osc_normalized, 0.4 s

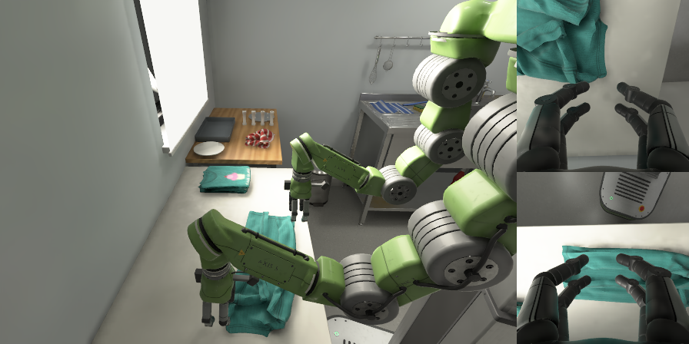R 391 -123 125, 0 0 -100, -31 95 0, 39, tips 18 -28 147, 18 27 147, -18 27 147, -18 -27 147. L 498 258 107, 0 0 -100, -23 97 0, 39, tips 19 28 147, 18 -27 147, -18 -28 147, -18 27 147. Base. Camera 306 552 711, 27 -80 -53, -94 -33 1

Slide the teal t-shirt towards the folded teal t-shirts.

[0.000, -0.004, -0.133, 0.000, 0.000, 0.000, 0.39, 0.000, 0.000, 0.000, 0.000, 0.000, 0.000, 0.000, 0.000, 0.000, 0.000, 0.000, 0.000, 0.000, -0.001, -0.128, 0.000, 0.000, 0.000, 0.38, 0.000, 0.000, 0.000, 0.000, 0.000, 0.000, 0.000, 0.000, 0.000, 0.000, 0.000, 0.000, 0.000, 0.000, 0.000]
